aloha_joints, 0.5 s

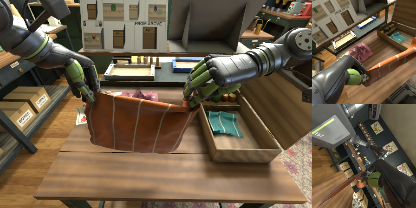R joints 83 57 -59 109 148 -64 -71, 365 -75 331, 10 61 -78, -45 73 51, 0, tips 11 46 124, 21 50 126, 2 53 128, -13 47 122, -28 49 109. L joints 145 55 -117 115 116 -67 51, 397 170 316, -23 -25 -94, -96 20 18, 0, tips 16 -41 125, 22 -54 126, 4 -49 127, -13 -47 122, -28 -49 110. Torso joints 357. Base. Head 0 40. Camera 108 13 539, 76 -1 -65, 0 -100 1
[2.532, 0.957, -2.039, 2.012, 2.023, -1.171, 0.895, 0.00, 0.016, -0.041, 0.125, 0.022, -0.054, 0.126, 0.004, -0.049, 0.127, -0.013, -0.047, 0.122, -0.028, -0.049, 0.110, 1.457, 0.994, -1.030, 1.908, 2.586, -1.123, -1.239, 0.00, 0.011, 0.046, 0.124, 0.021, 0.050, 0.126, 0.002, 0.053, 0.128, -0.013, 0.047, 0.122, -0.028, 0.049, 0.109, 0.357, 0.000, 0.000, 0.000, -0.001, 0.699]

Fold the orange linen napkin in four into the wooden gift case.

[2.540, 0.946, -2.033, 2.003, 2.036, -1.208, 0.873, 0.00, 0.019, -0.074, 0.109, 0.019, -0.035, 0.118, 0.004, -0.039, 0.120, -0.013, -0.047, 0.122, -0.028, -0.049, 0.110, 1.433, 1.004, -1.026, 1.920, 2.602, -1.126, -1.247, 0.00, 0.019, 0.077, 0.110, 0.019, 0.031, 0.117, 0.005, 0.041, 0.121, -0.013, 0.047, 0.122, -0.028, 0.049, 0.109, 0.357, 0.000, 0.000, 0.000, -0.001, 0.700]
